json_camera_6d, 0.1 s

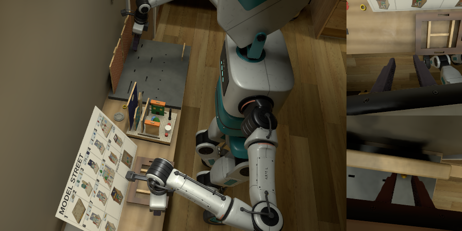R -199 -375 1674, -23 54 81, 14 -81 57, 36. L -53 302 1068, -6 57 82, 3 -82 58, 45. Base. Camera 1207, 6 -57 -82
{"right": {"position": [-0.199, -0.375, 1.674], "rotation": [-0.963, -0.247, -0.108, 0.143, -0.807, 0.572], "gripper": 0.036}, "left": {"position": [-0.053, 0.302, 1.068], "rotation": [-0.998, -0.059, -0.034, 0.028, -0.816, 0.577], "gripper": 0.045}, "base": [0.000, 0.000, 0.000]}

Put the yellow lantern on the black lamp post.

{"right": {"position": [-0.200, -0.365, 1.686], "rotation": [-0.963, -0.247, -0.108, 0.143, -0.807, 0.572], "gripper": 0.036}, "left": {"position": [-0.053, 0.302, 1.068], "rotation": [-0.998, -0.059, -0.035, 0.028, -0.816, 0.577], "gripper": 0.045}, "base": [0.000, 0.000, 0.000]}
